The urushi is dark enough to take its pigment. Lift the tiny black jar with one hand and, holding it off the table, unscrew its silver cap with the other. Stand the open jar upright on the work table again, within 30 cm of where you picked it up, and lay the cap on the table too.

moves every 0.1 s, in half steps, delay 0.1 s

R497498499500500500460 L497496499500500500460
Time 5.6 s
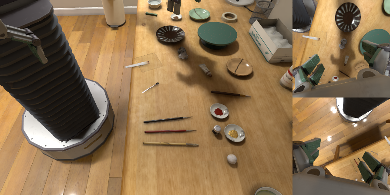C554 R429565315500600500573500569112e334522282 L533586418501600500572499569112e482542503

R508504503504504500460 L500500482499500498460
R523512507513510499460 L507504453496500495460
R540522510521516497460 L513512423492500493460
R551528509524520495460 L517514404490498489460
R554532512527520496481 L517516395490498487476
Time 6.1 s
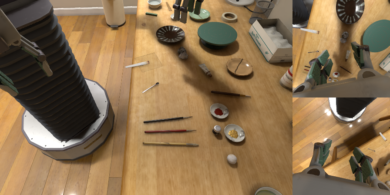C554 R437570317502599513579491560046e339526283 L536589403505600496572499570047e487546494

R557530513529522495500 L516514393488498488500
R558530515529522495500 L517514395488500488500
R558530515529522495500 L517514395488500488500
R558530515529522495500 L516516393488498488500e517520419
R557530513529522495500 L516516393488498488500e513518419
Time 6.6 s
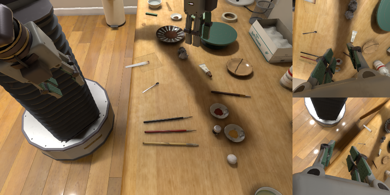C554 R454579320509592537589475539047e348536285 L542594375514598486571500570044e493553474

R557530513528522494500 L519518394487498486500e509520416
R558530515528524494500 L519520394487498486500e505520416
R559530512529524495500 L518524397488498488500e500518416
R559528512529522495500 L516528398488500488500
R560528514529522495500 L517534399487500486500
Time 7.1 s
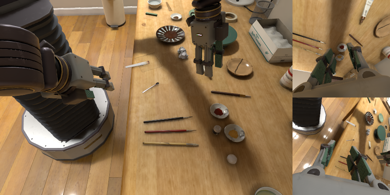C554 R470588324522579557593466512047e356547289 L547601347524594476570500571044e494558452

R560530514529524495500 L515540400489498485500
R557530513526524494500 L515544405490498487500
R554528512526522494500 L514544407488498488500
R547522511524518495500 L514540421488498488500
R539518508520516495500 L510534436490500489500
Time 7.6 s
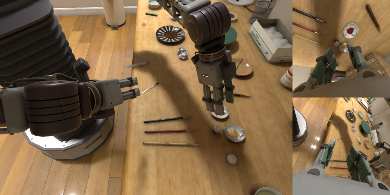C554 R485596327536562569592463485047e363558295 L552613322533589468569500572044e489563431

R525510506512512497500 L505520460494500492500
hold
R499496503
hold
L498498501
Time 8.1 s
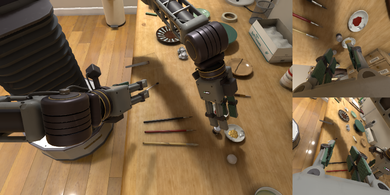C554 R489598328541558570590463478047e364561297 L553616316536587466569500572044e487564427

hold
hold
R494494501
R494492501
hold
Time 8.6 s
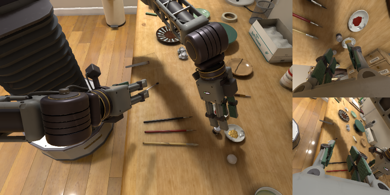C554 R489598327541558570590463478047e364561297 L553616316536587466569500572044e487564427

hold
hold
L503520496
L509544491
L507554492
L505546496
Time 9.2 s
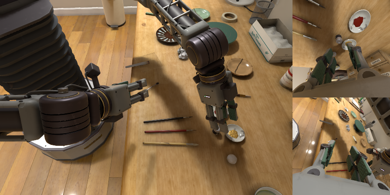C554 R489597328541558570590463478047e364561297 L555623315536587466569500572044e485566422

L500534500e488506479
L499524503
L496510502
hold
hold
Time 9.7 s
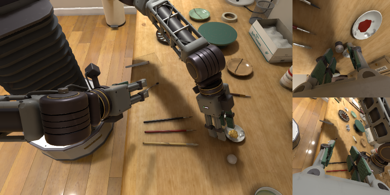C554 R489597328541558570590463478047e364561296 L556631315536587466569500572044e484567421

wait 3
L496494502
L495492503
hold
hold
L496496502498500501470
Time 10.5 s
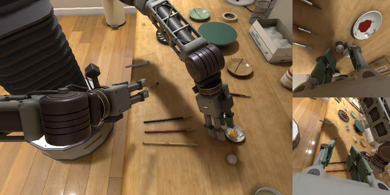C554 R489597328541558570590463478047e364561296 L555631315536587466569500572044e484567421

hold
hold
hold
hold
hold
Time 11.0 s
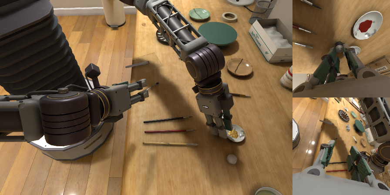C554 R489597328541558570590463478047e364561296 L555631315536587465569501572022e484568422

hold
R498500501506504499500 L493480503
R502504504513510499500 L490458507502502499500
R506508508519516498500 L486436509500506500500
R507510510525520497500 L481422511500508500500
